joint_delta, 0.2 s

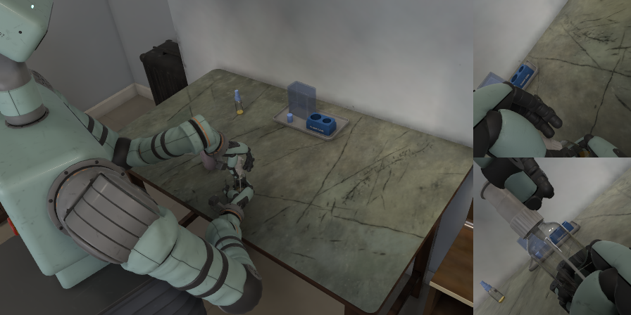R joints 30 17 -75 73 80 44 28, 425 84 72, 28 96 -1, 96 -28 -6, 0, tips -6 14 97, 17 28 65, 5 25 61. L joints 30 9 -45 111 39 -127 100, 413 20 150, -1 2 -100, -100 -6 1, 25, tips 13 -21 104, 18 -60 105, 4 -58 105. Torso joints 303. Base. Camera -11 -693 887, 39 66 -64, 79 -60 -14

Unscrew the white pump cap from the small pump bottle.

R501501499499495503507502t500500500i500502493m500502493 L500499498498500498499520t500510500i500493500m499487500 B500500500
